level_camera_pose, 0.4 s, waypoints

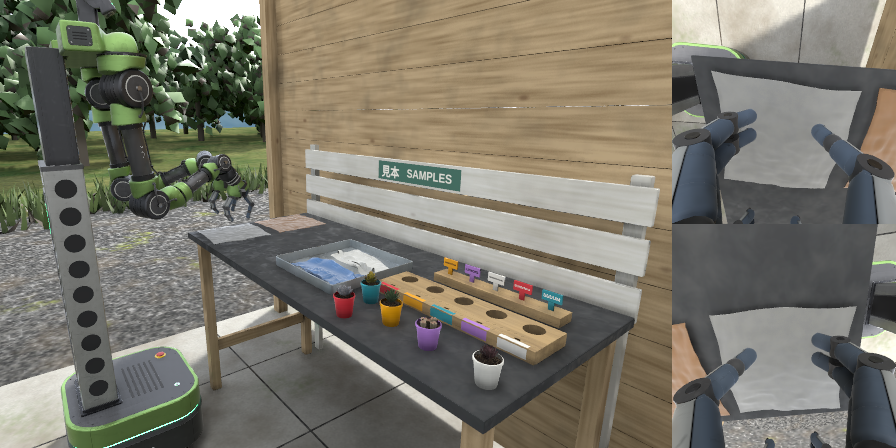R -412 422 1782, 0 100 0, -82 0 -57, 60, tips 0 -39 145, 12 38 146, -12 38 146. L -511 422 1929, 0 100 -1, 82 1 57, 60, tips 0 39 145, 12 -37 146, -12 -38 146. Base. Camera 1320, 0 25 97, 100 1 0
R397605696500600500418500443060t500500500i500500500m500500500 L372606732500600499582501557060t500500500i500500500m500500500 B500500500

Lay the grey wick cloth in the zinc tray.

R397626693500600500416500445060t500499500 L372626732500600499583500555060
